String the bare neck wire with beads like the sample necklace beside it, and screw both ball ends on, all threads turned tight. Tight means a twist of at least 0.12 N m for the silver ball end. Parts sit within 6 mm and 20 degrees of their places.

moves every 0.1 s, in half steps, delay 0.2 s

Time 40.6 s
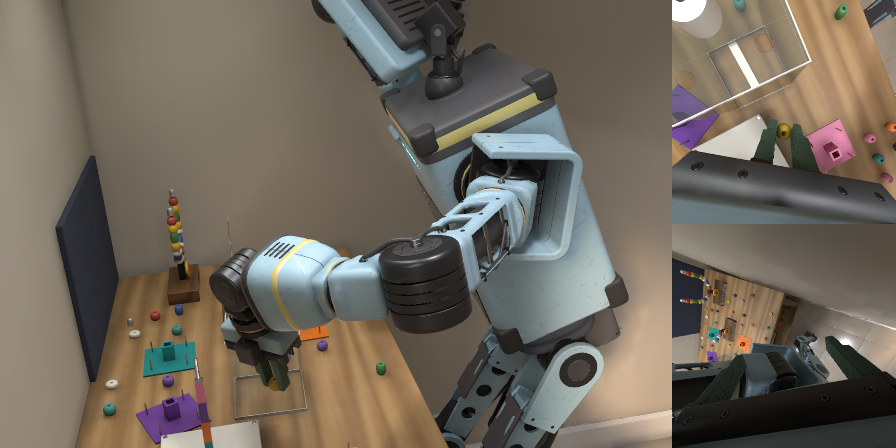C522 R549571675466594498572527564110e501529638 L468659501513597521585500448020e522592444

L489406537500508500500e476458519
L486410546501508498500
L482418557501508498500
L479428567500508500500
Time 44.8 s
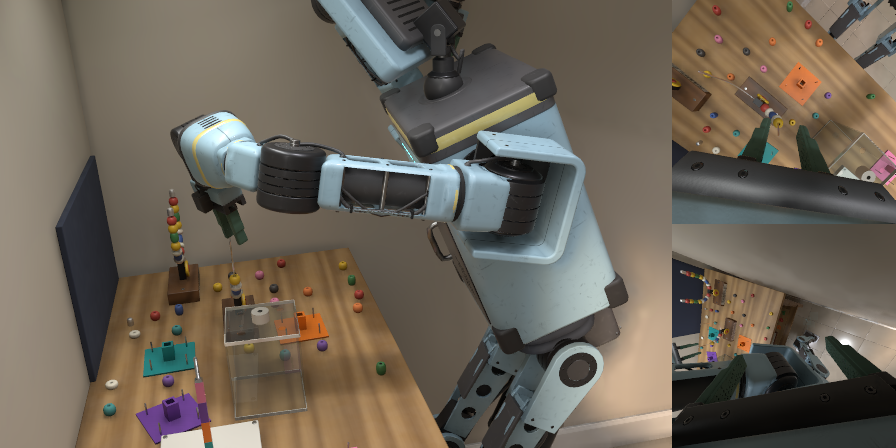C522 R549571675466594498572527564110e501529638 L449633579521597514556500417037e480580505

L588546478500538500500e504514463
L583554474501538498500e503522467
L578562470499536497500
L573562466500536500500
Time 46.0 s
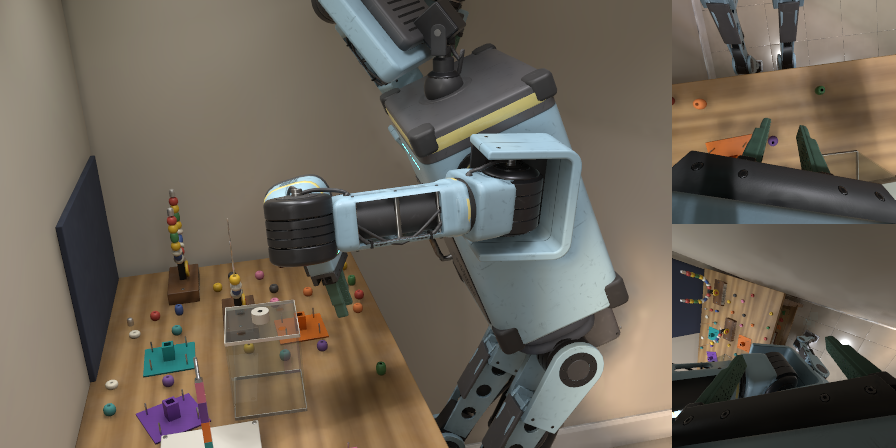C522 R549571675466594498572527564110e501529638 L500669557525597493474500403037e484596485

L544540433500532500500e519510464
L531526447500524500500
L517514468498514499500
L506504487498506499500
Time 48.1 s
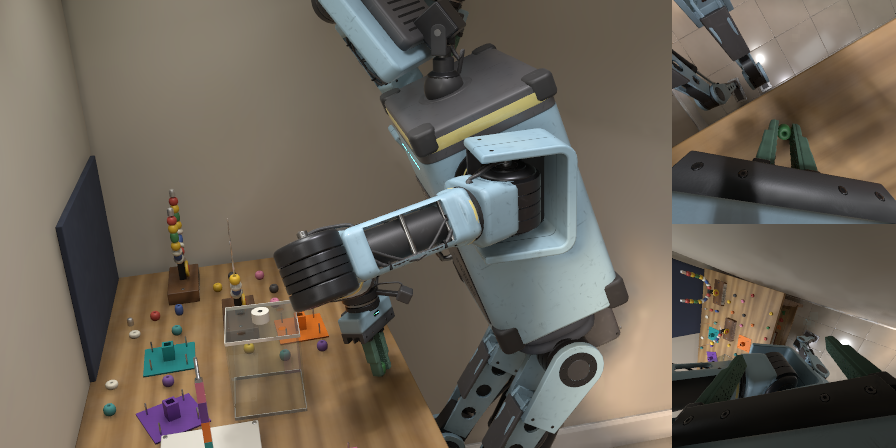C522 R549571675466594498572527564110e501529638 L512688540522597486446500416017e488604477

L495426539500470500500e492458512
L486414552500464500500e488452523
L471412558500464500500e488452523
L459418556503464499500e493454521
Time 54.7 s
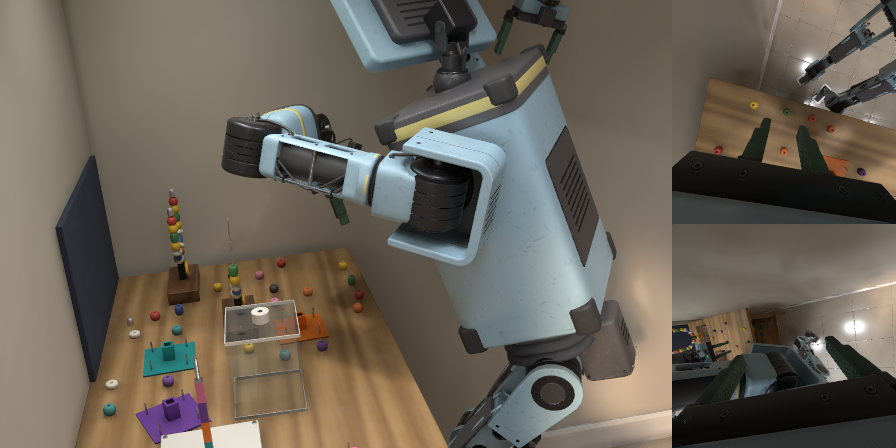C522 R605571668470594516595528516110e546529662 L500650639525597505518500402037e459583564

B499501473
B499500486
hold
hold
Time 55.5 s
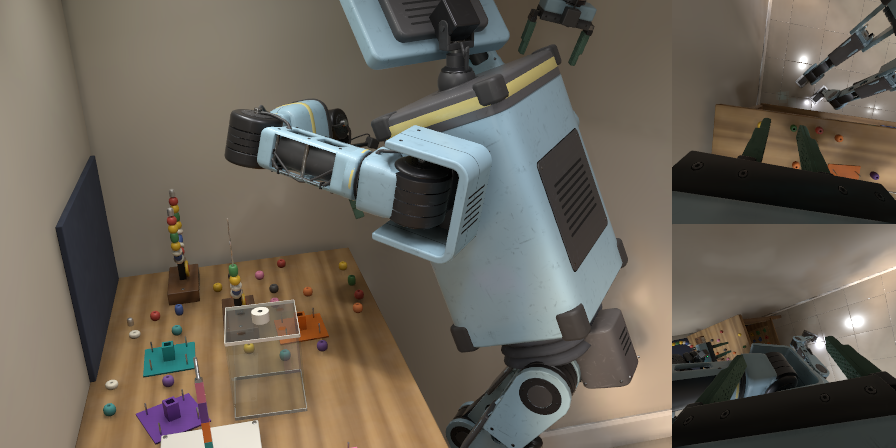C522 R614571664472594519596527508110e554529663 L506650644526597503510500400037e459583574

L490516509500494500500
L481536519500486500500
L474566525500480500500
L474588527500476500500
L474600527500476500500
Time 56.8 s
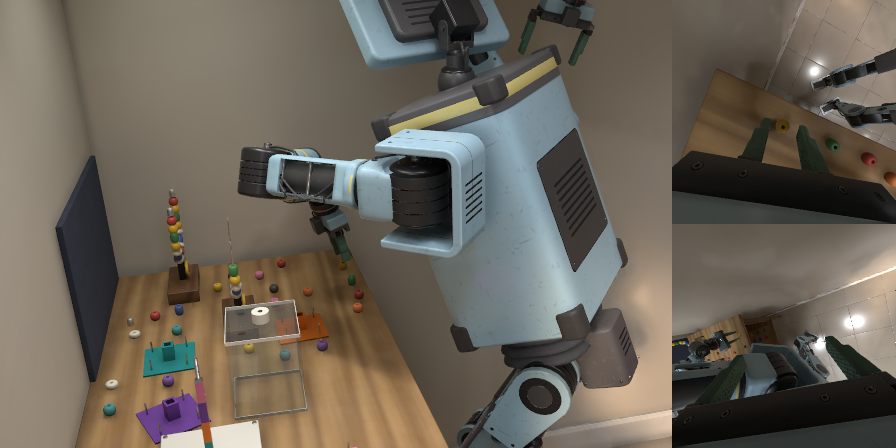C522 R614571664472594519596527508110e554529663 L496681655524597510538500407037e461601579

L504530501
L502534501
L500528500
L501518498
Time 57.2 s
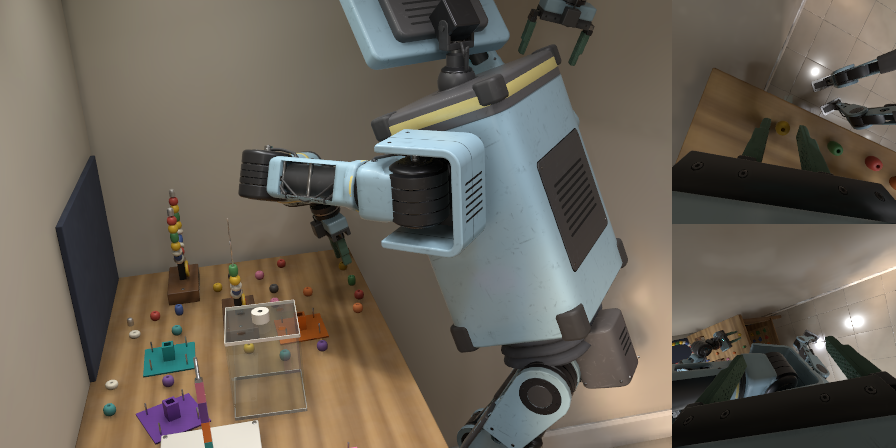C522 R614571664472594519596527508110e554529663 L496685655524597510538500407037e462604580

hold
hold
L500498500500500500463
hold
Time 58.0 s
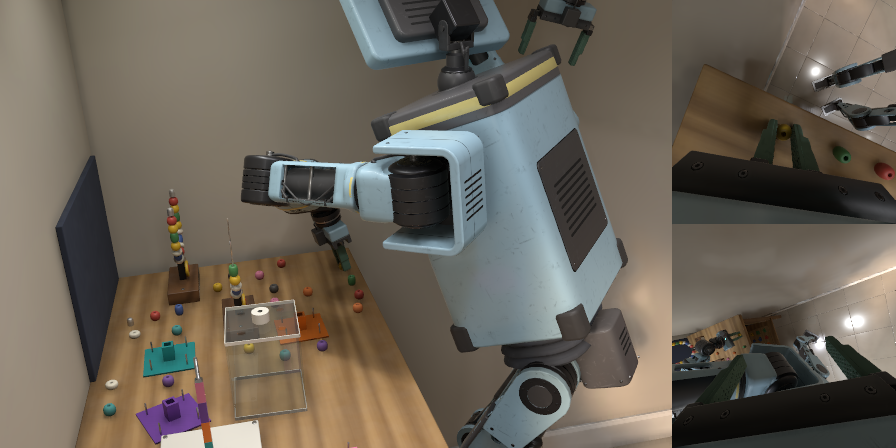C522 R614571664472594519596527508110e554529663 L496688655524597510538500407020e462605580

L481460474500490500500
L468446453500484500500
L457442436498480499500
L450438430499480497500
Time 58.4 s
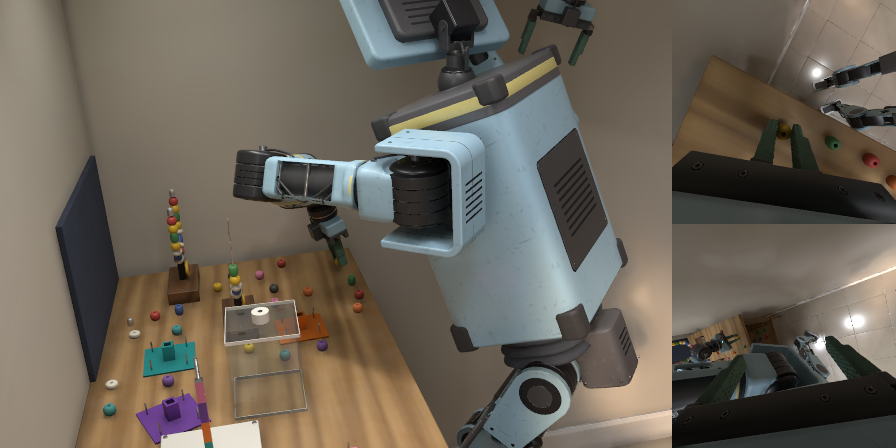C522 R614571664472594519596527508110e554529663 L492680649522597512545501411020e457599573

L453438429501480498500e466446416
L452438430500480500500
L452438430498482499500
L452436430498480499500
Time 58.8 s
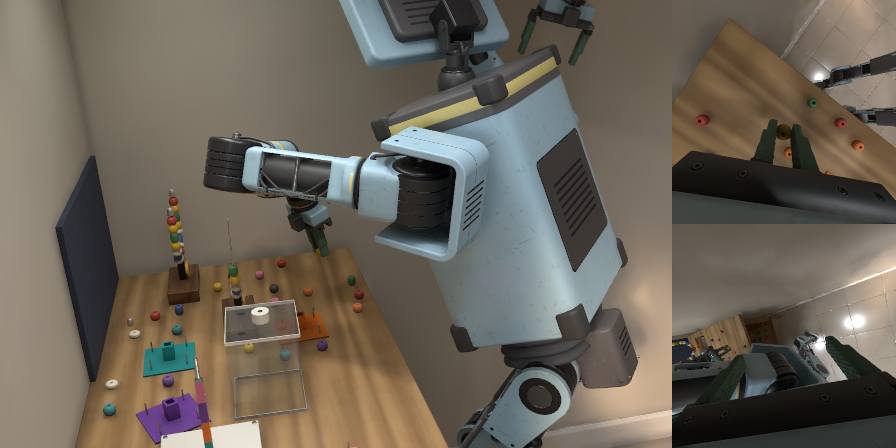C522 R614571664472594519596527508110e554528663 L481667634521597516558501419020e449587555

L452436430500480500500
L452436430500480500500
L454436431498480499500
L453436433498480499500
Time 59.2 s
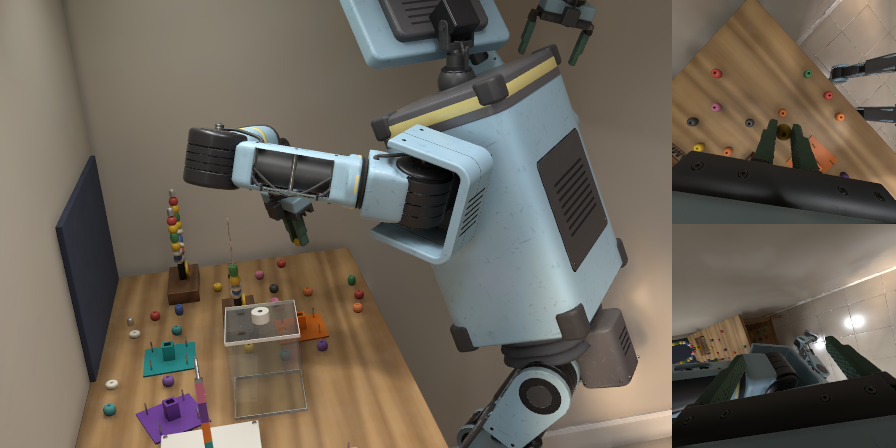C522 R614571664472594519596527508110e554529663 L470652618518597519570501429020e447579534

L451438432500480500500
Re501500498 L452438430500480500500e519478415
L452436430498480499500e521480421
L452438430498482499500e523486428
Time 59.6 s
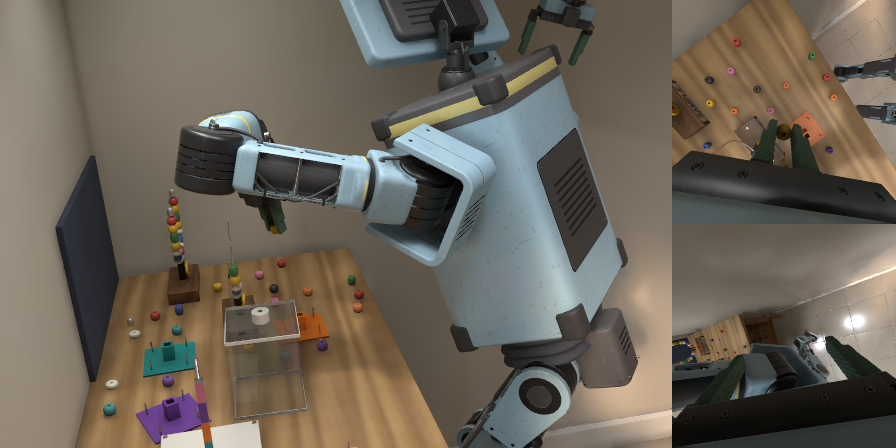C522 R614571664472594519596527508110e554529663 L460638603515597521581500441020e449574514

L452438430500482500500
L452440430500480500500
L454442431500480500500
L462460445498484499500
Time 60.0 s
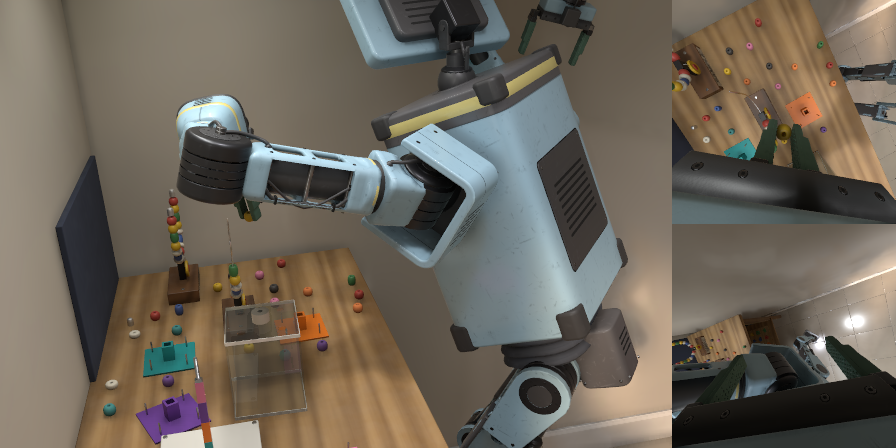C522 R614571664472594519596527508110e554528663 L449624588512597523588500453020e455573498

L473478463498490499500
L485490482
L496496494500498500500
L500500500
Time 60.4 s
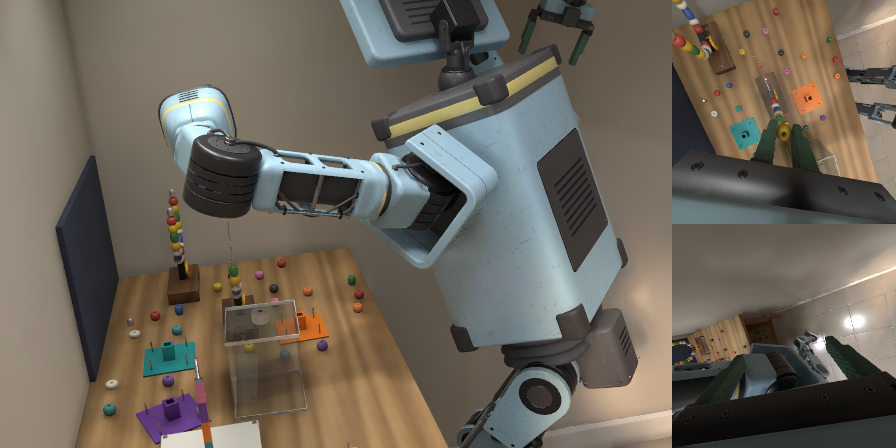C522 R614571664472594519596527508110e554528663 L443618579510597524592500461020e458574491

hold
L500504500
L500522500
L500544500
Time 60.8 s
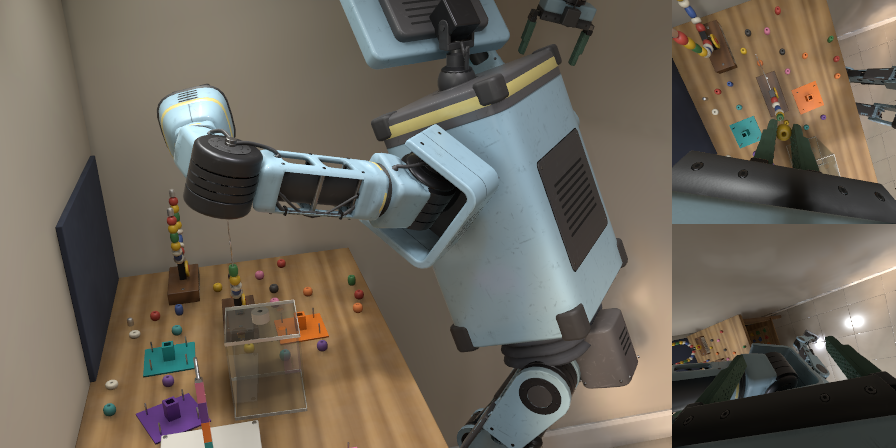C522 R614571664472594519596527508110e554528663 L443618579510597524592500461020e458574491

L497552501
L498548499
L500530500499500502500e501502498
L500510500
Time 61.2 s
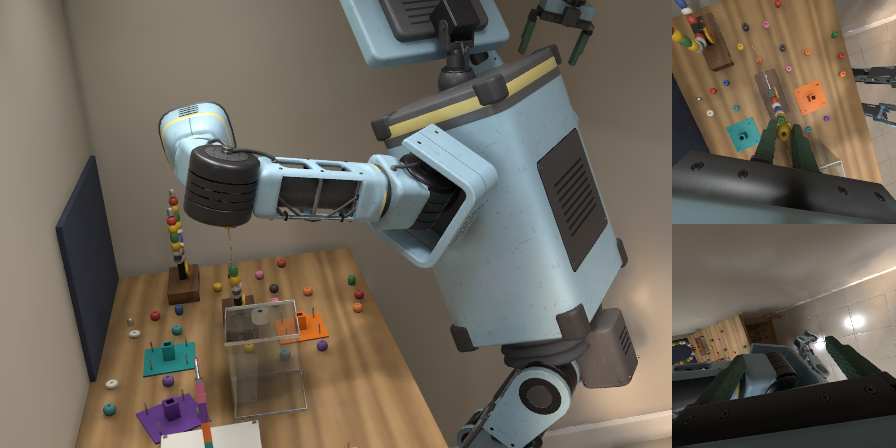C522 R614571664472594519596527508110e554528663 L442628579510597524592500461020e457578491

hold
hold
L500508500
L500518500
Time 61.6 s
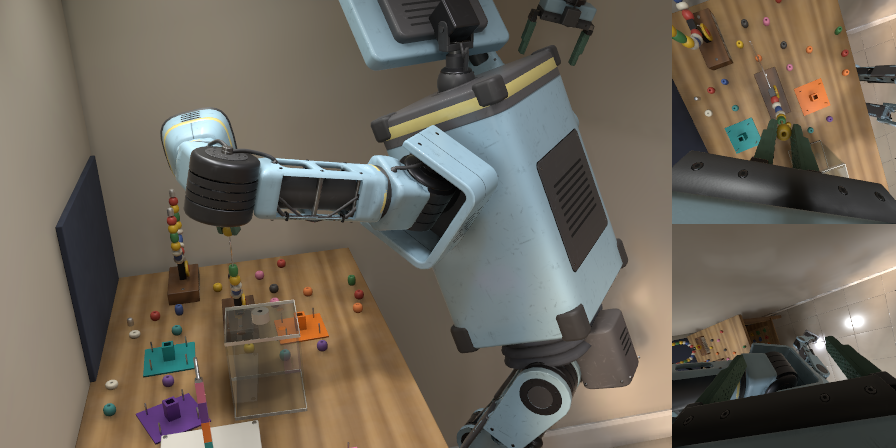C522 R614571664472594519596527508110e554529663 L442630579510597523592500461020e457577491

L500522500
L500524500
L500528500
L500530500
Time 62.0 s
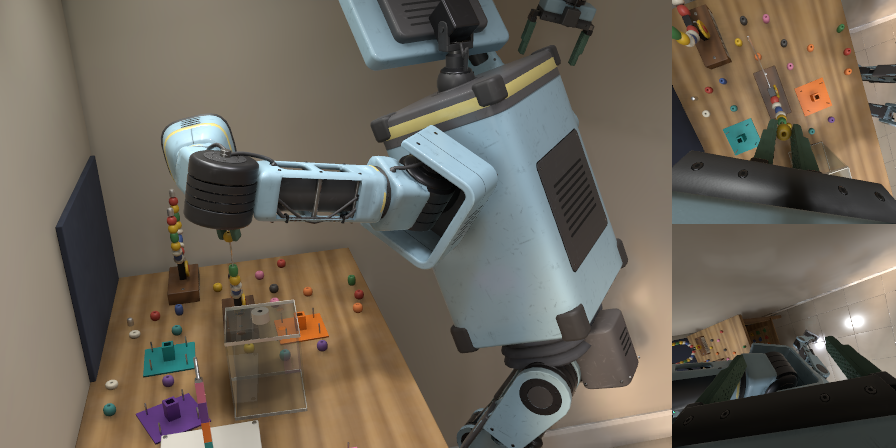C522 R614571664472594519596527508110e554529663 L442634579510597523592500461020e457578491

L500520500
hold
hold
hold
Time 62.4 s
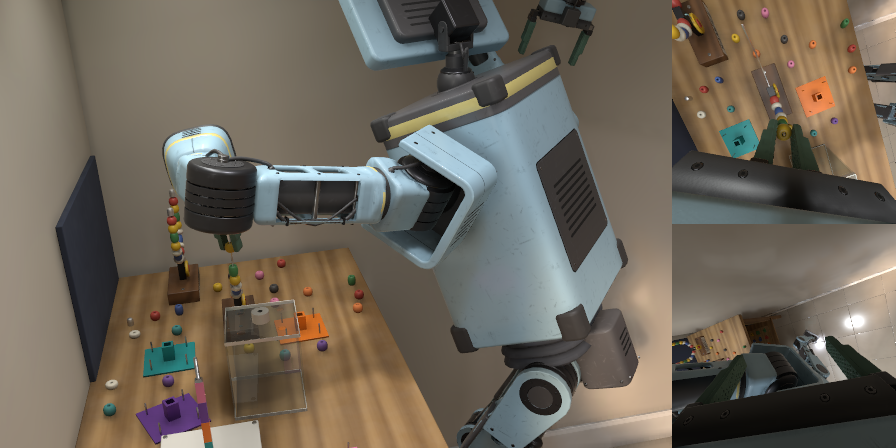C522 R614571664472594519596527508110e554529663 L442638579510597523592500461020e456580491

L500500500500500500517
hold
hold
hold
L497484501503496499500
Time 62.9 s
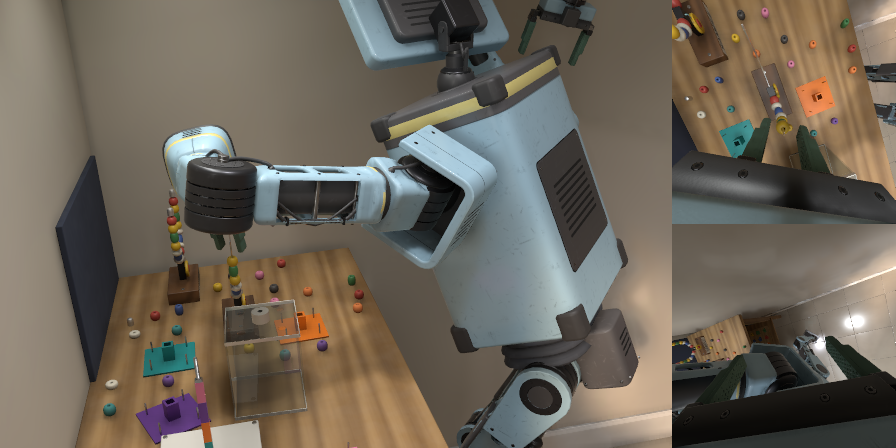C522 R614571664472594519596527508110e554529663 L442638579510597523592500461037e456580491

L492460504504490499500
L474452514506486500500
L446462528506482500500
L427488538509478499500e485486537
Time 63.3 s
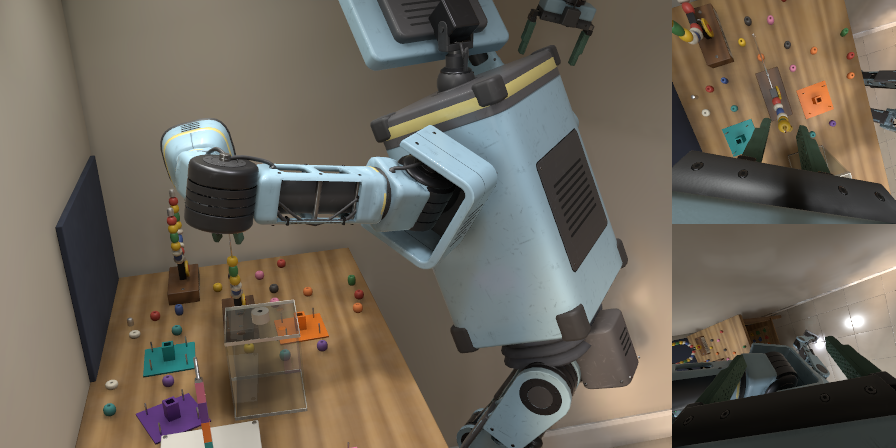C522 R614571664472594519596527508110e554529663 L440632580508596527595501467037e457579491

L422524543509478499500e480502540
L425548540508478501500e478516539
L430562537508476501500e481522538
L433568534508476501500e481526538
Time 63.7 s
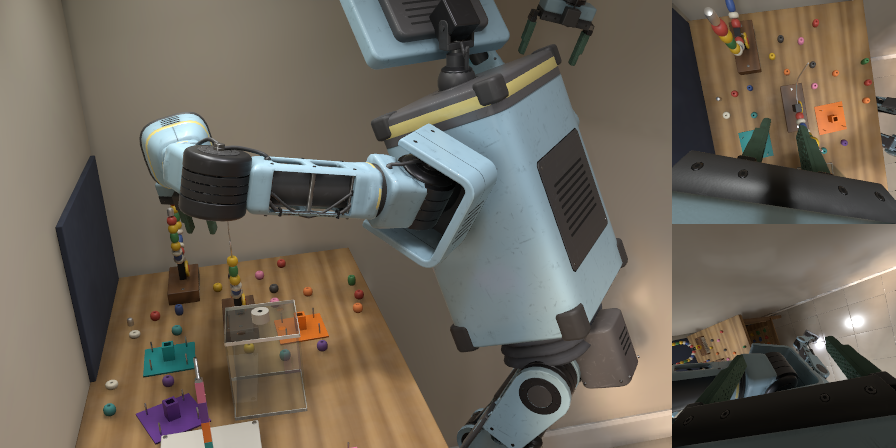C522 R614571664472594519596527508110e554529663 L424635589504594534599502483037e453579499

L436572531510478501500e481532538
L439576530510478501500e484534535
L441576528508476501500
L444580527508476501500
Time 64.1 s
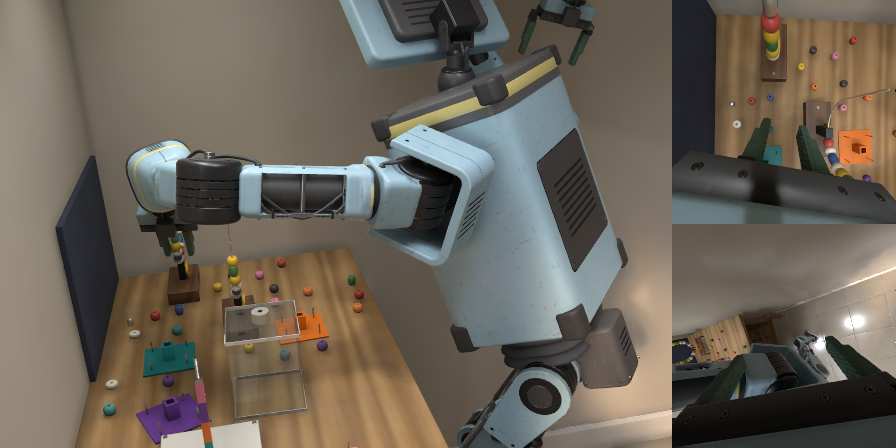C522 R614571664472594519596527508110e554528663 L409650596498591540600502501037e449585508

L446580528510478501500
L448582527510478501500
L451584525508478501500
L459576520506480500500
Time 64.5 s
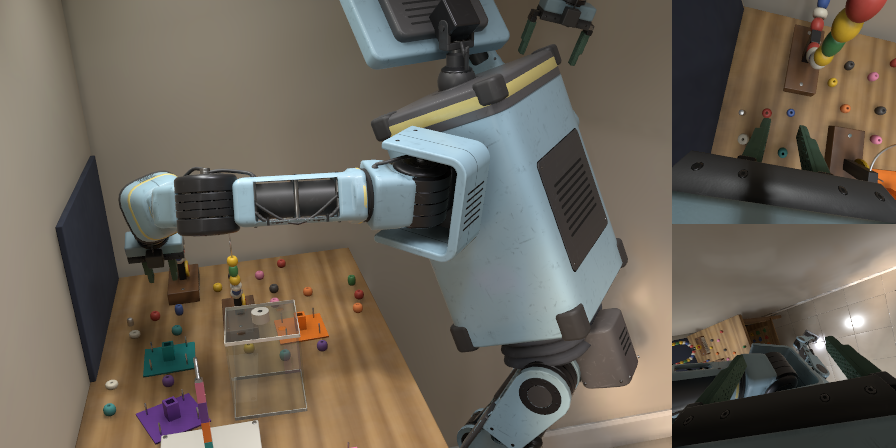C522 R614571664472594519596527508110e554529663 L398667602491589546598501518037e446595517

L472558514506484500500
L485534507504490501500
L493514502
hold
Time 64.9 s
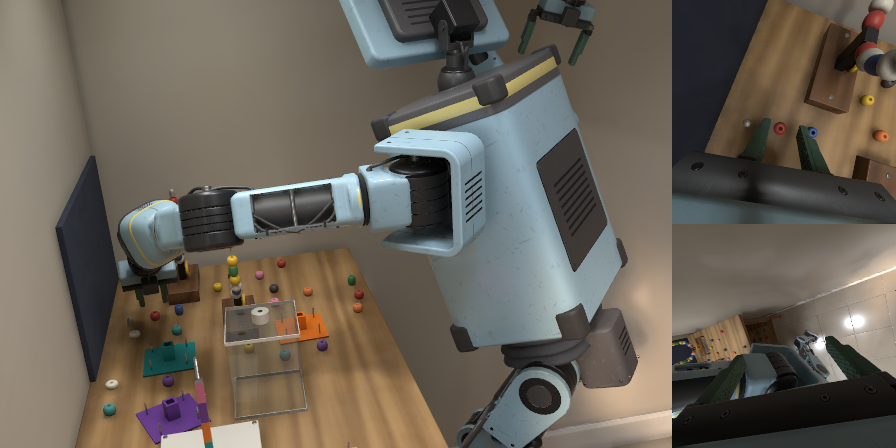C522 R614571664472594519596527508110e554529663 L391680606486587548596500529037e445603524

L502502501
hold
L500510500
L501522503
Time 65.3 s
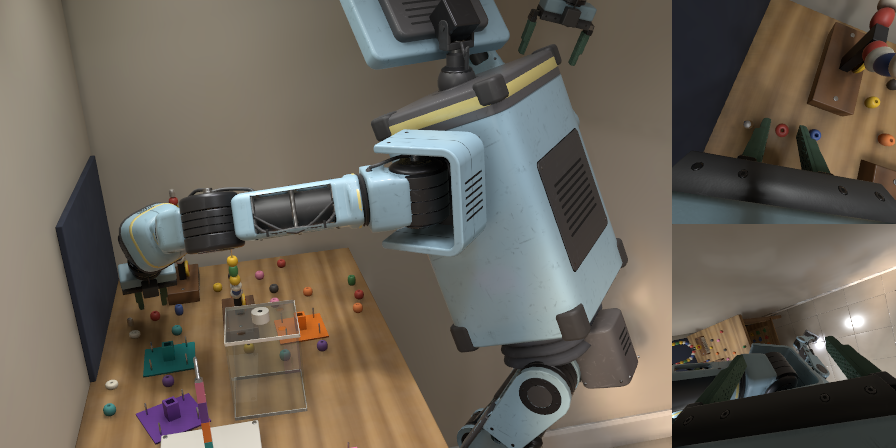C522 R614571664472594519596527508110e554529663 L391680606485587548595500530037e445603524

L501532504
L499532502
L500524500
L500510500
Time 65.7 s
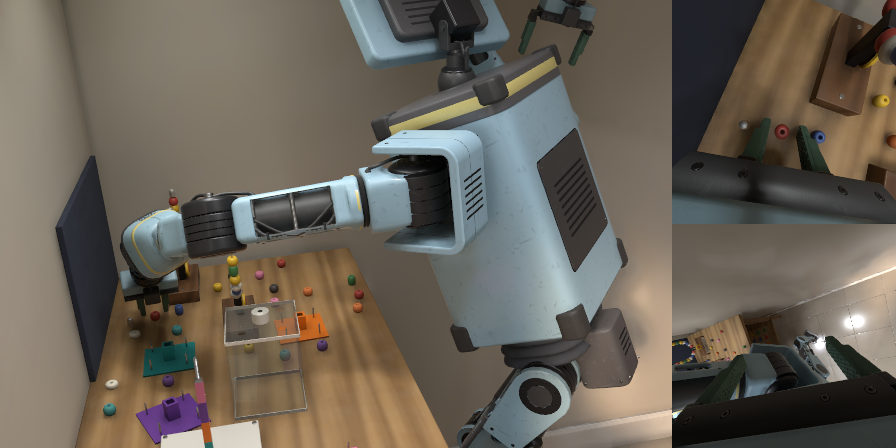C522 R614571664472594519596527508110e554529663 L391686607485587548596500530037e445607526

hold
hold
L500500500500500500463
hold
hold
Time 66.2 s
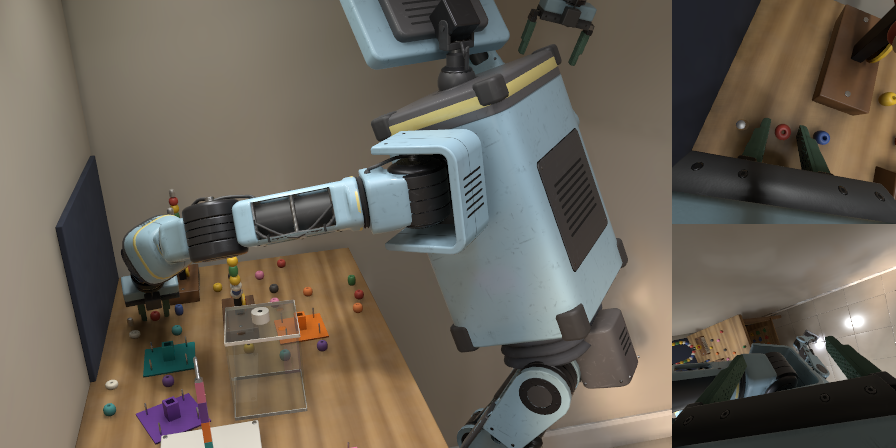C522 R614571664472594519596527508110e554529663 L391687607485587548595500530037e445608527

hold
hold
hold
L504486499500504500500
L512458502500512500500
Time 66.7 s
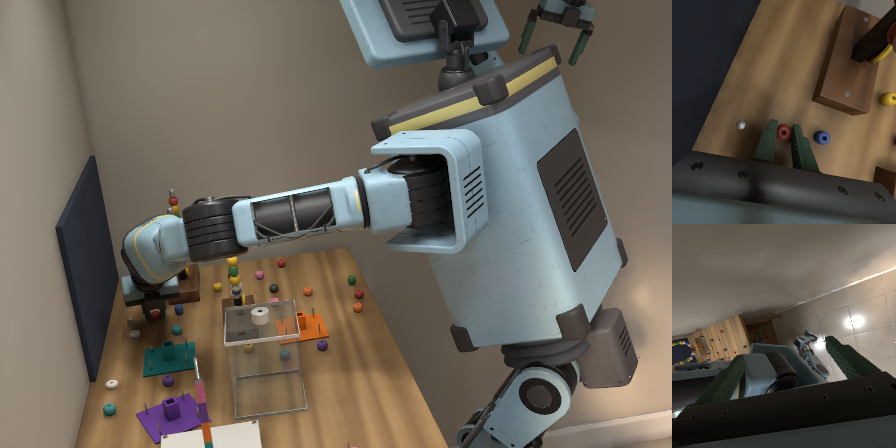C522 R614571664472594519596527508110e554529663 L391687607485587548595500530020e445608527

L522430503500518500500
L537414504500522500500
L549406506500524500500
L555406506501526498500
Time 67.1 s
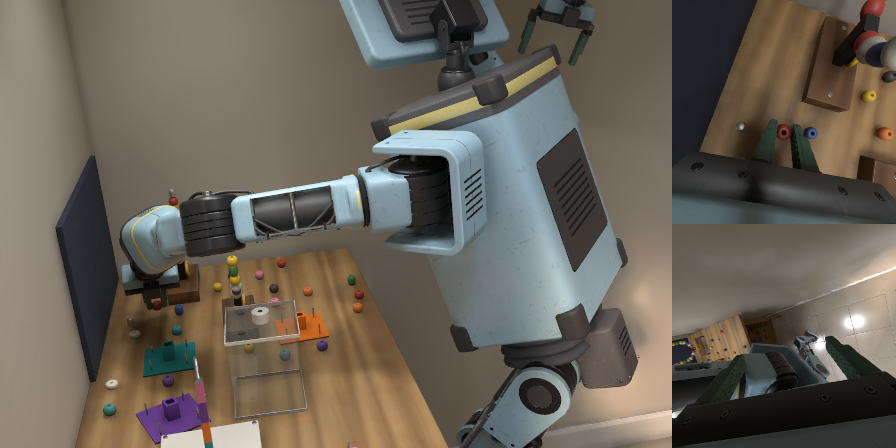C522 R614571664472594519596527508110e554529663 L395676607490587549598500520020e445601521

L559408508501526498500e505452472
L559410506501526498500e506452477
L561410506500528500500
L563410507500526500500
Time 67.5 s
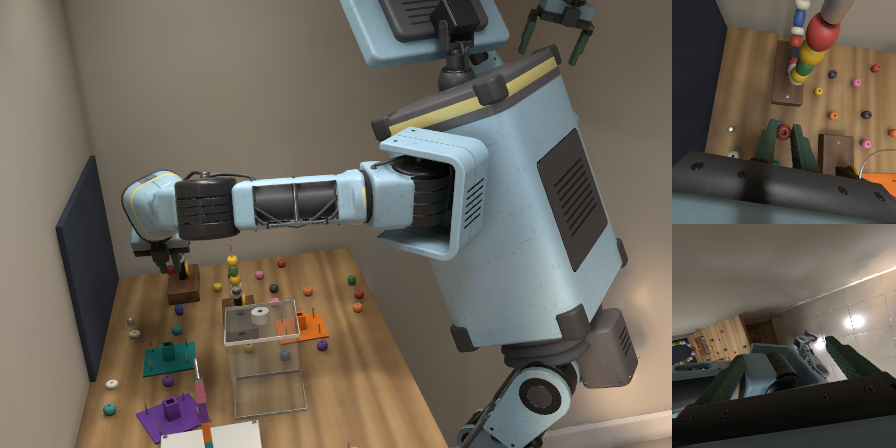C522 R614571664472594519596527508110e554529663 L407656608499586550600500501020e446590515

L565412508501526498500
L563414507501526498500
L566416506500526500500
L569416507500526500500
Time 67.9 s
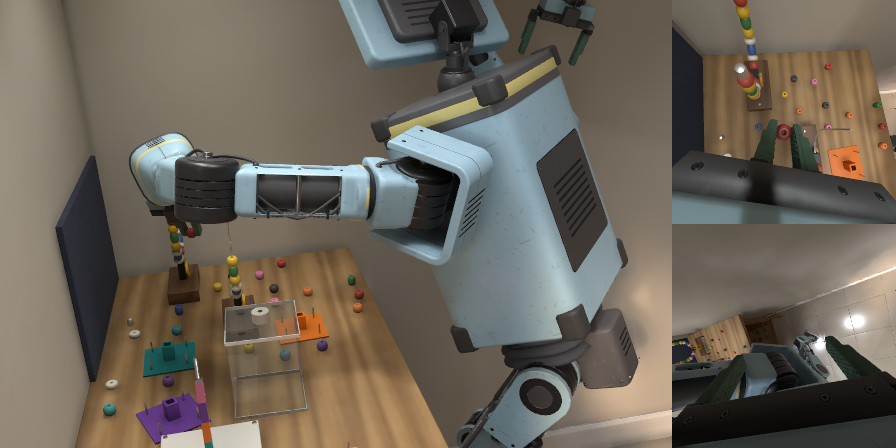C522 R614571664472594519596527508110e554529663 L421636609509586549598500481020e448582511

L563430507498522499500
L549456506498518499500
L530478504501510498500
L511492499501504498500
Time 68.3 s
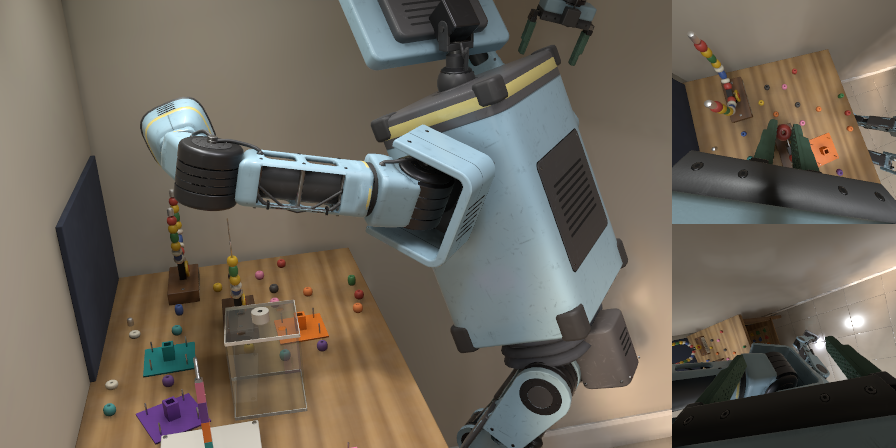C522 R614571664472594519596527508110e554529663 L435620611517587546593501464020e449577511

hold
hold
hold
L497522501
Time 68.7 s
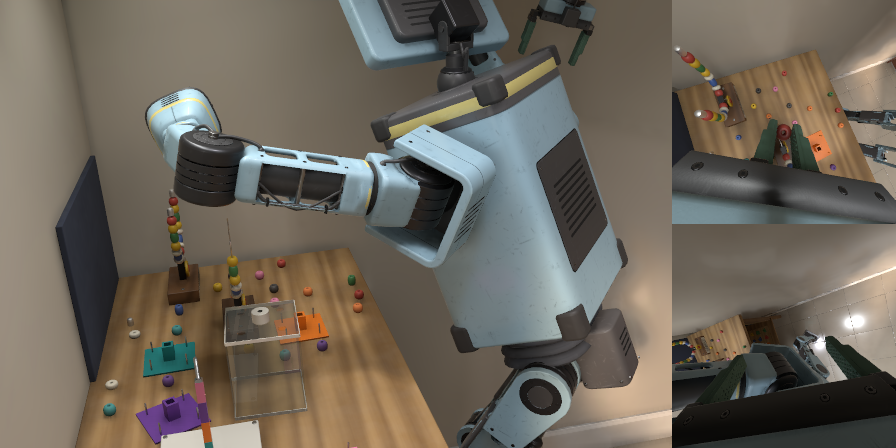C522 R614571664472594519596527508110e554529663 L437618611520587546592500461020e449576511

L497544501
L497554501
L498550499
L500530500
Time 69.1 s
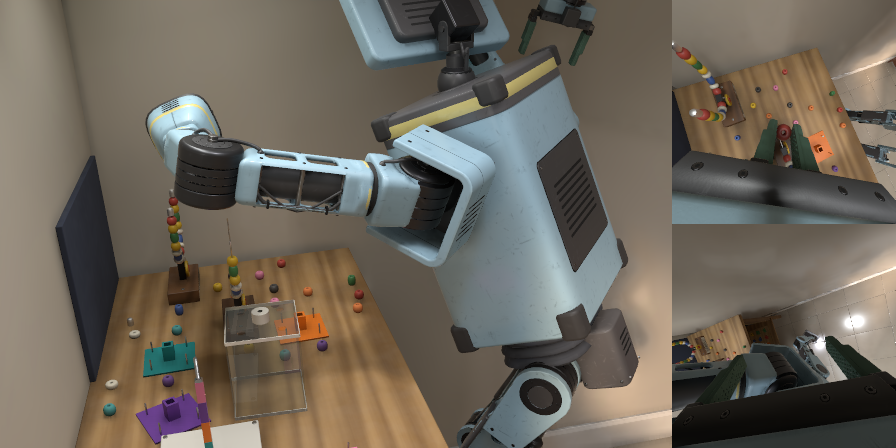C522 R614571664472594519596527508110e554529663 L437624611520587546592500461020e449580511

hold
hold
L500506500e502492501
L500512500e501498496
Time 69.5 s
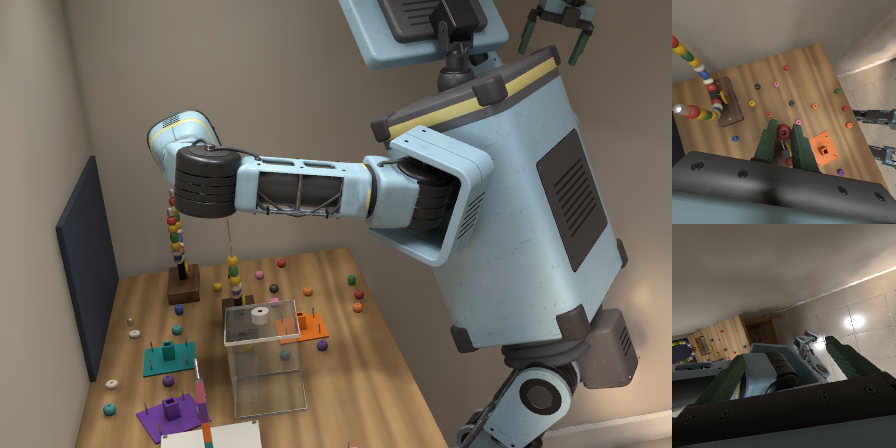C522 R614571664472594519596527508110e554529663 L437630611520587546592500461020e448581511

L500518500e501502498
L501528498e498510499
L497522501501500503500e498510499
L501536498e496520501
